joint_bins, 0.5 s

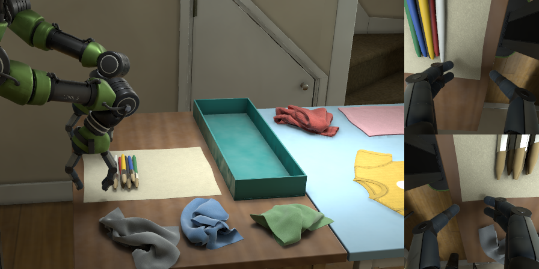R joints -25 -21 95 17 -110 25, 205 -130 51, 0 0 -100, 100 0 0, 44, tips 0 -31 145, 12 30 146, -12 30 147. L joints -28 -21 96 18 -110 28, 207 117 54, 1 0 -100, -100 0 -1, 66, tips 0 42 146, 12 -41 147, -12 -40 147. Torso joints 787. Base. Camera 193 -1543 788, 18 90 -39, 98 -18 4

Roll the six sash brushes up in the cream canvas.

121 131 125 132 130 134 89 128 128 128 128 128 128 128 128 128 128 129 125 128 130 127 96 128 124 128 128 132 128 128 132 128 128 128 128 128
